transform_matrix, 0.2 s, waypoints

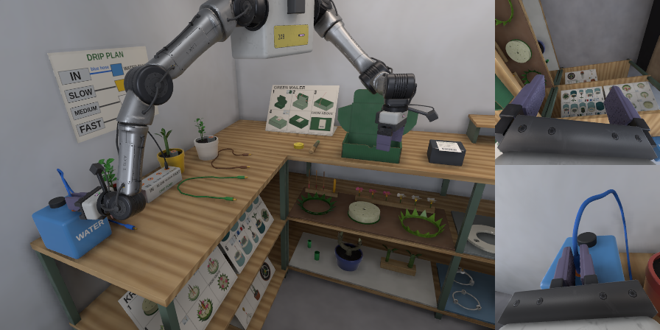R -99 -793 158, -84 -54 0, -54 84 0, 11. L 478 -10 221, 0 0 -100, 0 -100 0, 94. Camera 755 -914 551, -66 63 -41, 71 70 -6
right matrix: -0.003 -0.543 -0.840 -0.099 -0.003 0.840 -0.543 -0.793 1.000 0.001 -0.004 0.158; gripper: 0.011
left matrix: 1.000 0.001 0.000 0.478 0.001 -1.000 0.001 -0.010 0.000 -0.001 -1.000 0.221; gripper: 0.094

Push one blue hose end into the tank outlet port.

right matrix: -0.003 -0.542 -0.840 -0.099 -0.003 0.840 -0.542 -0.794 1.000 0.001 -0.004 0.160; gripper: 0.030
left matrix: 1.000 0.002 0.000 0.478 0.002 -1.000 0.000 -0.010 0.000 0.000 -1.000 0.221
